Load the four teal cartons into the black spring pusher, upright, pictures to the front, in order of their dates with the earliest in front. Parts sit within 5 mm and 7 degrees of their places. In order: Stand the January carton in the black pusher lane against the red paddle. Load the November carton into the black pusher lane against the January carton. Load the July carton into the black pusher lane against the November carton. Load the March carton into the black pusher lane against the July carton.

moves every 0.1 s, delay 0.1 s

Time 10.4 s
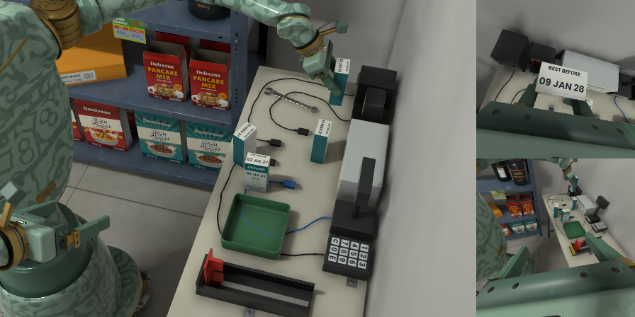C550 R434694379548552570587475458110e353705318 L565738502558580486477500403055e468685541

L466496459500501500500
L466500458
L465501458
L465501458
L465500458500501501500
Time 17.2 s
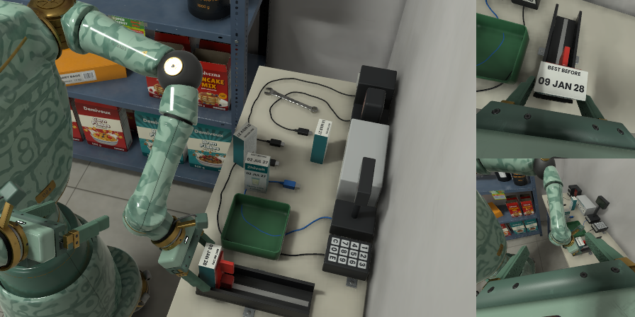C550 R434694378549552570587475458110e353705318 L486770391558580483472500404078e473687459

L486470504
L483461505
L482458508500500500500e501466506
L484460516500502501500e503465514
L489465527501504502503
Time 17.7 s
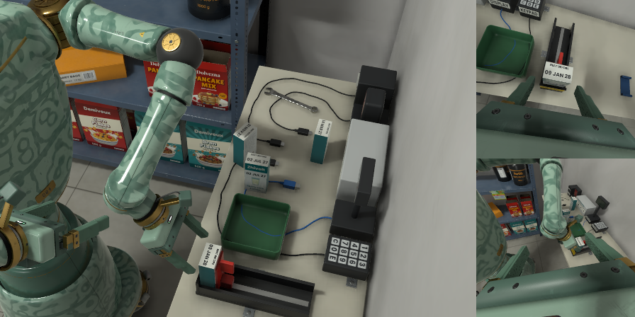C550 R434694378549552570587475458110e353705318 L479752394558580482471500404078e473675461

L497475539502505502500
L504485548502506502500
L508491551501506502500
L509494552501505502500
L510496552502505501500
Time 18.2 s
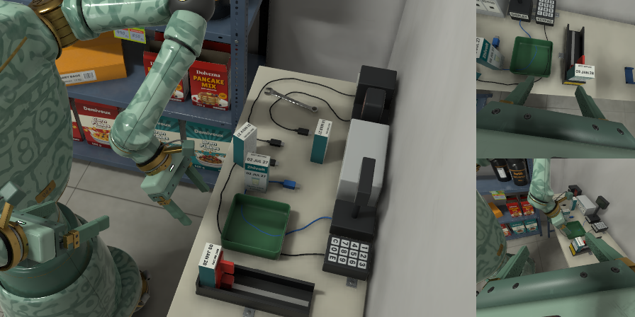C550 R434694378549552570587475458110e353705318 L480741420552582477460500408081e480663491

L511497552502504501503e497496560
L511499551501504501500e492497563
L511501551501504501500e487506566
L512502551501504502500e481521572
Re500499500 L513503550501504502500e472532574
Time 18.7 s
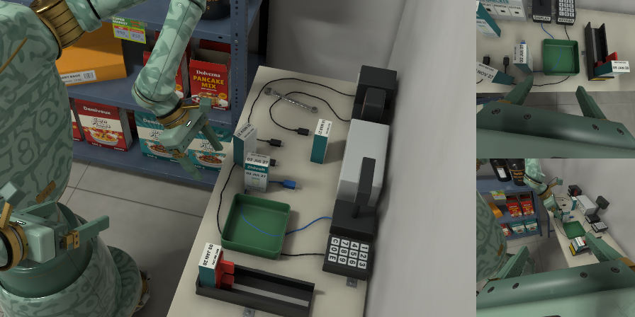C550 R434694378548552570587475458110e352705318 L487741448548584474452500412084e474666528

L512505550500505501500e462537569
L513507549501505501500e457536560
L515507550501505501500
L515511549501505501504
L515515544501506501500
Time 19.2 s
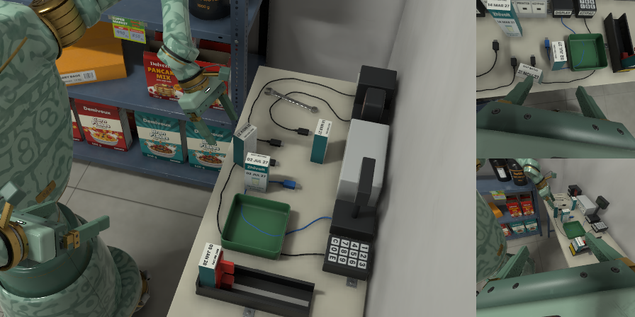C550 R434693379549552570587475458110e353705318 L495745475543585470443500418088e450683560

L515518537500507501500
L510512523500505500500
L504505510
hold
hold
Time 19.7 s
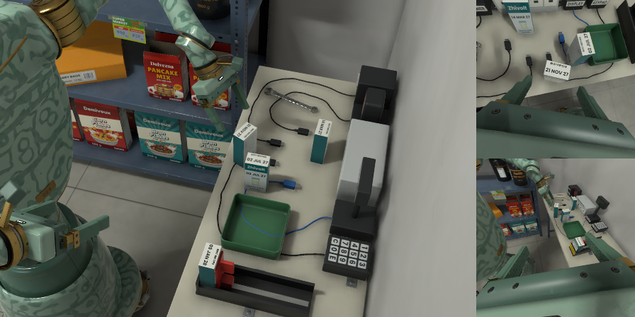C550 R434694378549552570587475458110e353705318 L499751486540586467438500422088e441687565

hold
hold
L507518494500501500500
L514536488501501500500
L515542488
L512538490500500500483e526502479
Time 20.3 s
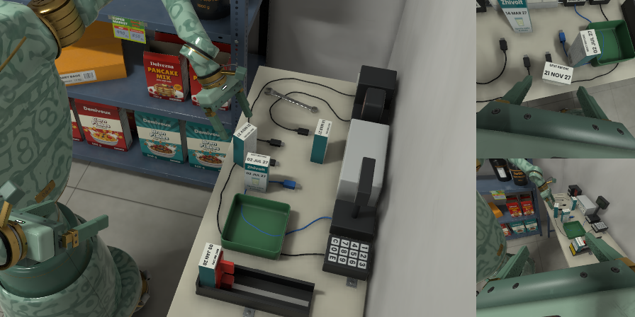C550 R434694379549552570587475458110e353705318 L503761483540586468437500422088e452684558

L507529493
L504519496
L503509498
hold
hold
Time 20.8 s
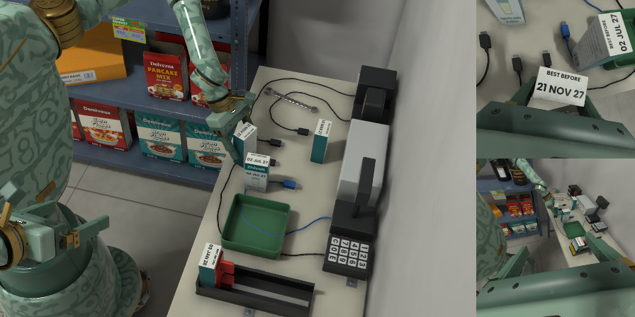C550 R434694379549552570587475458110e353705317 L507772480540586467437500422071e458686553

L499499500500500500482
hold
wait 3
L500500501500500500497
hold
hold
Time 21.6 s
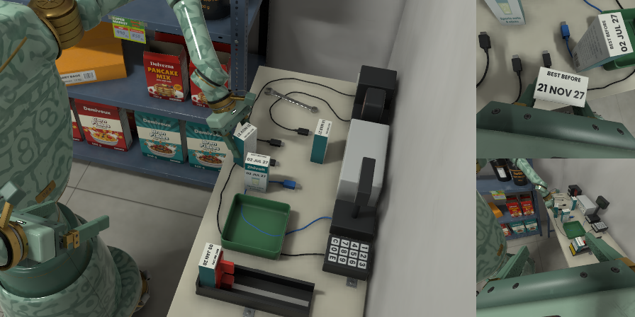C550 R434694378549552570587475458110e353705317 L507772480540586467437500422055e458686553

L499500500
L499497500
L499481500
L499462499500498500500
L498451499500496500500
L498447498500496500500
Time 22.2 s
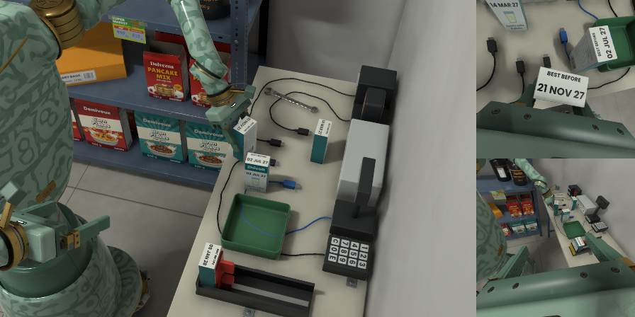C550 R434694379548552570587475458110e353705318 L506761480540586468439500421055e453684557

L497447492500495500500
L494451484500495500500
L488462471500495500500
L484475459500495500500
L482488453500495500500e536484463
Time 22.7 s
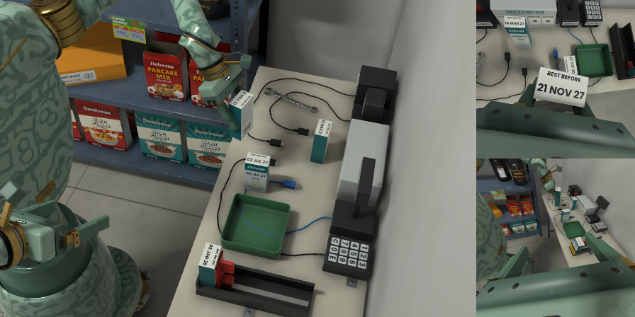C550 R434694379549552570587475458110e353705318 L502737470543586472446500416055e459680552

L480496451500495500500e537483455
L479499450500495500500e536486447
L479499451500495500500e532490444
L480499450500495500500e527491441
L480499450499495500500e520492436
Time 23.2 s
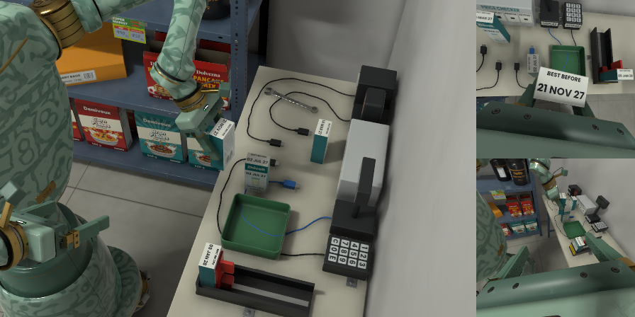C550 R434694379549552570587475458110e353706317 L492735446546586477454501411055e474674530

L478499451499495500500
L478499451500496500500
L479500451500496500500
L481499452499495500500
L481500456500496500500
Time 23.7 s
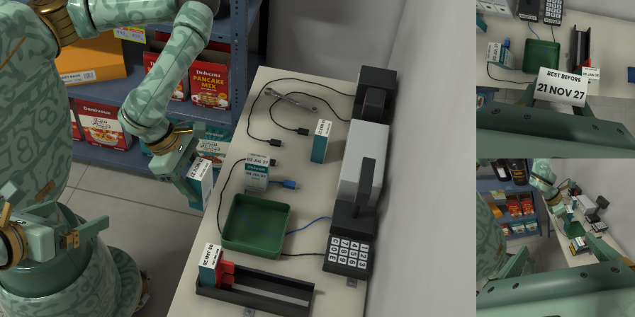C550 R434694378548552570587475458110e353705318 L480735416548586482464500407055e481671488

L482501460500497500500
L486507465499497500500
L490514472499497500500e490507466
L494523482500498499500e492506475
L499529491500498499500e495509485
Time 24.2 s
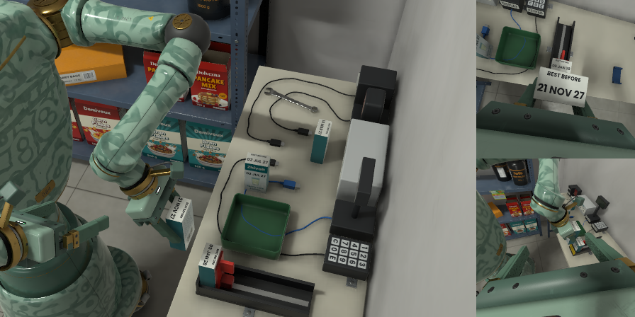C550 R434694378548552570587475458110e353705318 L472740396549586485471501404055e476674466

L502530497e497512491
L502527500e498509494
L501517501e499504497
L500506500
hold
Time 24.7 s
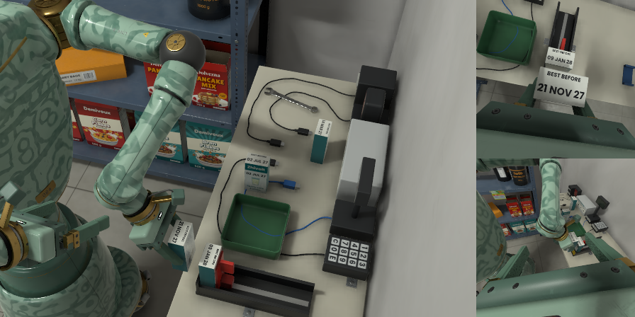C550 R434694378548552570587475458110e353705318 L472754395550586486472501404055e474678463

hold
hold
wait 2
L510502499494500502500
L520504498489500503500
L522504498491500503500
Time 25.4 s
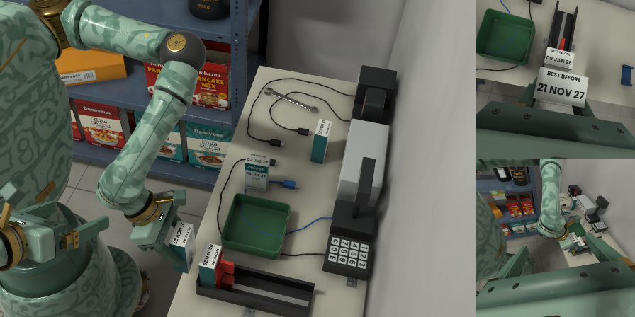C550 R434694378549552570587475458110e353705318 L475754394548586481472494404055e477681468

L520503497495500501500
L518501495498500500500
L518500495
L516500496
L513500497
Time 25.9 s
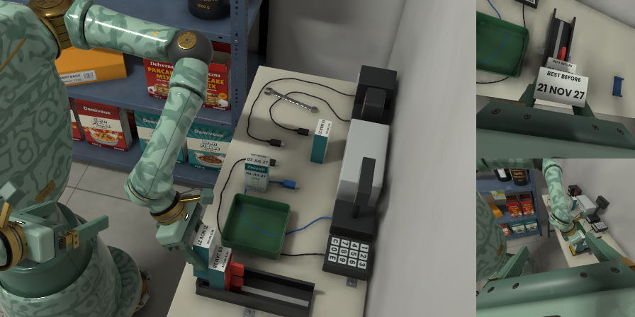C550 R434694378549552570587475458110e353705318 L485756392546585475472488405055e478684471

L508500499
hold
L501500500
hold
hold
L500506500500500499500
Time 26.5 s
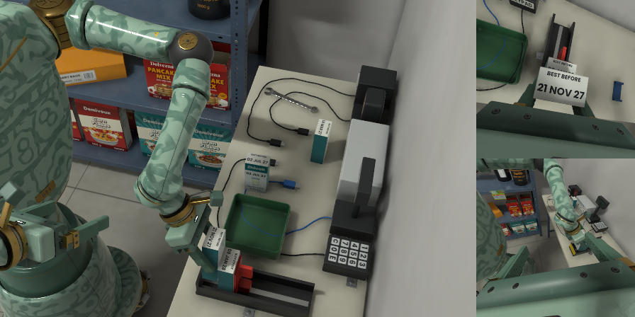C550 R434694378549552570587475458110e353705318 L488756391546585475472487405055e478684472

L501513500500500498500
L500514500
L500512500
L501507502
L501503504
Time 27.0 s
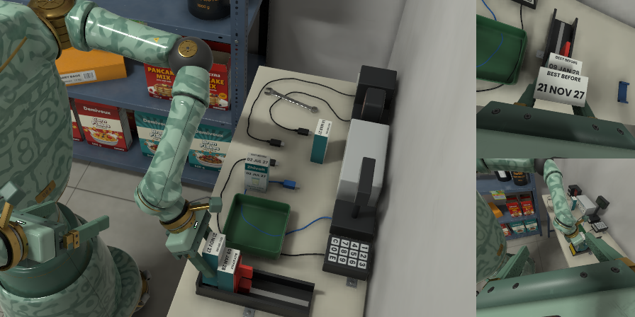C550 R434694378549552570587475458110e353705318 L488762391547585476472488405055e478688471

L500505503502500499500
L499508500504500499500
L498511497506500498500
L497512497507500498500
L498511497506500499500
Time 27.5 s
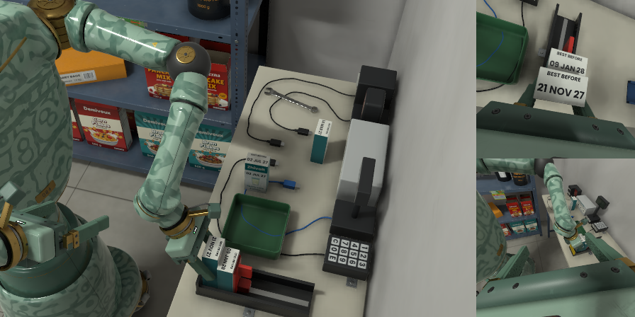C550 R434694378549552570587475458110e353705318 L488766391549585481472495404055e475690465

L499510499504500499500
L499506500
L500502500
hold
hold
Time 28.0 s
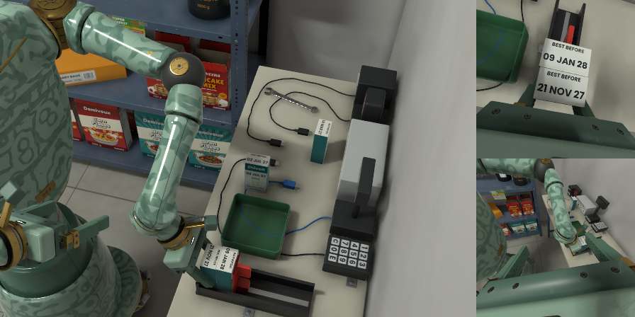C550 R434694379549552570587475458110e353705318 L487770391551585486472500404055e474691463

L500500500500500500523
hold
hold
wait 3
L494485502
L488470503
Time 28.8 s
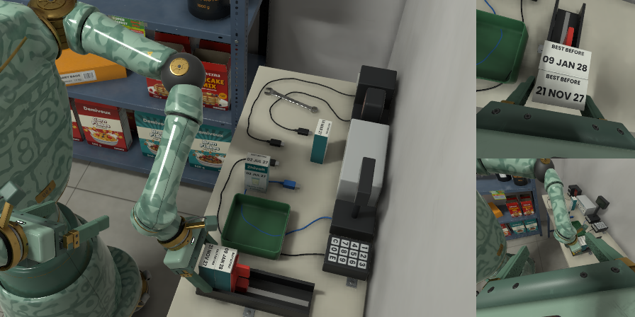C550 R434694378549552570587475458110e353705318 L487769391550585486472500404078e474689463

L485460504
L484456506500498501500e502466504
L487460511499492503500
L493467516499484506503
L503476524499476508500
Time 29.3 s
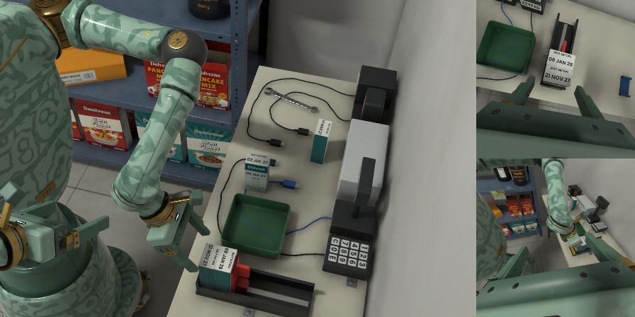C550 R434694378549552570587475458110e353705318 L480748395549586489480498402079e476674466

L512483532500470509500
L519489538500468508500
L524493543501467506500
L527497545502468504500
L528500545503469502504
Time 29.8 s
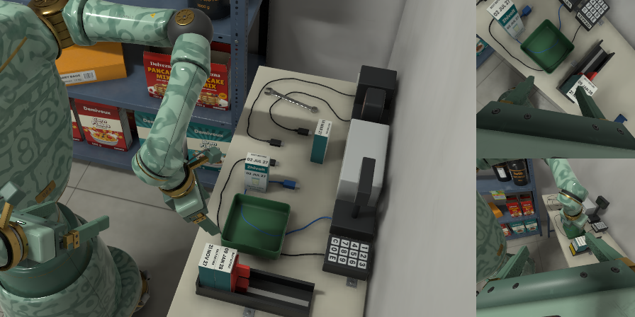C550 R434694378549552570587475458110e353705318 L489741414536592514537499407081e479672478

L528503546504469500500
L528506546505468498500
L527510544506469497500
L525513541507469495503
L520515536508470494500
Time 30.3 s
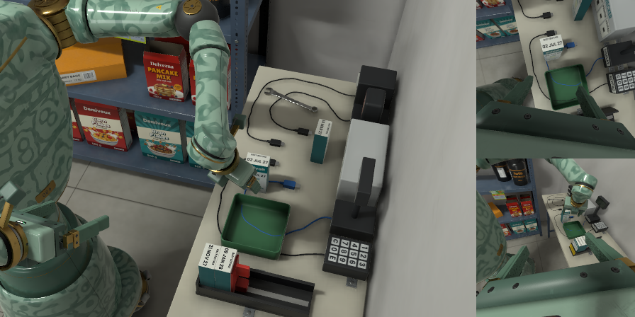C550 R434694378549552570587475458110e353705318 L505745439522589540583504445088e481675486

L515516529508474493500
L508510518505484495500
L503504508502493498500
L501500502501498499500
hold
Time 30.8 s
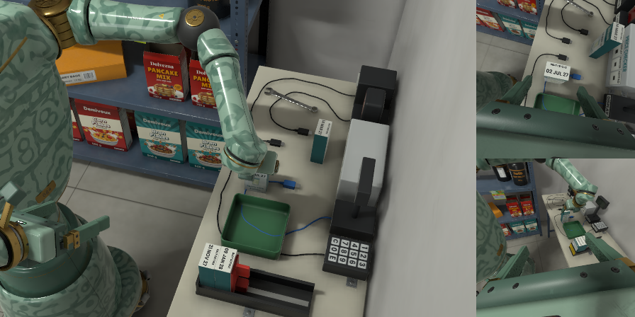C550 R434694378549552570587475458110e353705318 L511751450513583554597500476088e481679484

hold
hold
L502519508
L504538516500501499500
L505543519
